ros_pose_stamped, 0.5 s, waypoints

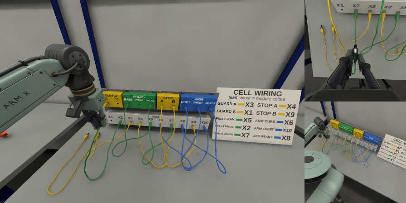R 543 257 215, 19 1 -98, 5 -100 0, 14. Base. Camera 247 11 481, 88 11 -46, 12 -99 0
pose: {position: {x: 0.5433, y: 0.2568, z: 0.2152}, orientation: {x: -0.995, y: -0.026, z: -0.094, w: 0.005}}
gripper: {position: 0.0140}
base: {forward: 0.0000, left: 0.0000, turn_left: 0.000}

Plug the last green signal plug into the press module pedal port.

pose: {position: {x: 0.6263, y: 0.1639, z: 0.2220}, orientation: {x: -0.995, y: -0.012, z: -0.101, w: 0.001}}
gripper: {position: 0.0002}
